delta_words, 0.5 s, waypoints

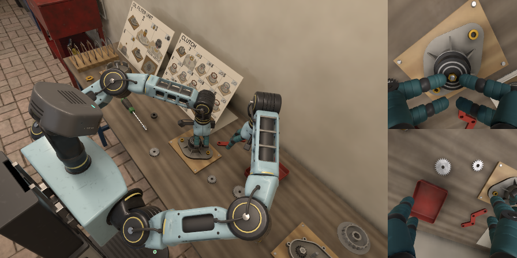R 221 670 478, 0 100 0, -88 0 48, 112, tips 19 -66 131, 19 66 131, -19 66 131, -19 -66 131. L 64 788 601, -1 100 0, -4 0 100, 15, tips 19 16 109, 19 -15 109, -19 -12 108, -19 13 108. Base. Camera 850, 4 76 65, 100 -5 0

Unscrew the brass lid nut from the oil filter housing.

R right 0 tipaway 0t500500500i500500500m500500500r500500500 L left 14 up 1 near 20 tipnear 1 cw 78 close 1t500500500i500501500m500499500r500501500 B500500500
